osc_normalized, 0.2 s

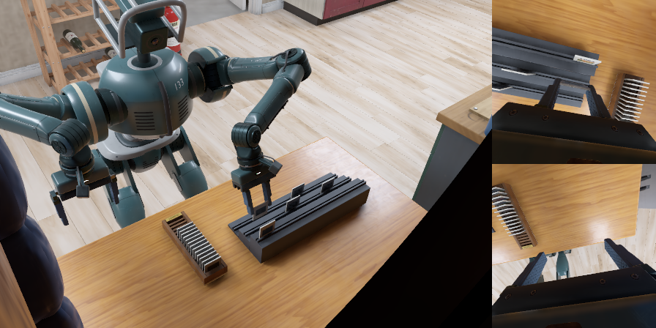R 394 -326 1006, 0 0 -100, 0 -100 0, 110. L 521 77 894, 35 1 -94, 1 -100 0, 49. Base. Camera 1162 -457 1772, -60 45 -66, 58 82 3

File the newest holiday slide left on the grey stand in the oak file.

[0.000, 0.000, 0.000, 0.000, 0.000, 0.000, -1.00, -0.187, -0.297, -0.019, 0.000, 0.000, 0.000, 0.20, 0.000, 0.000, 0.000]
